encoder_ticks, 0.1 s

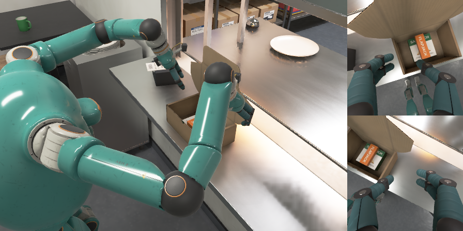R joints 68 83 -29 108 -91 84 -79, 517 -311 1121, 48 18 -86, 49 -87 9, 48, tips 0 -33 145, 12 32 146, -12 32 146. L joints 98 36 -54 98 -108 97 -33, 513 -10 1092, 41 -13 -90, -36 -93 -3, 48, tips 0 33 146, 12 -32 147, -12 -31 146. Torso joints 474. Base. Camera -38 -872 1737, 41 67 -62, 85 -52 -1
2821,2987,1716,3272,1011,3000,1155,48,0,-33,145,12,32,146,-12,32,146,3158,2457,1428,3162,816,3147,1669,48,0,33,146,12,-32,147,-12,-31,146,474,0,0,2048

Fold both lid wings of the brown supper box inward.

2833,2968,1719,3240,1033,3002,1046,49,0,-34,145,12,32,147,-12,32,147,3143,2526,1458,3188,855,3123,1530,48,0,33,146,12,-32,147,-12,-32,146,474,0,0,2048
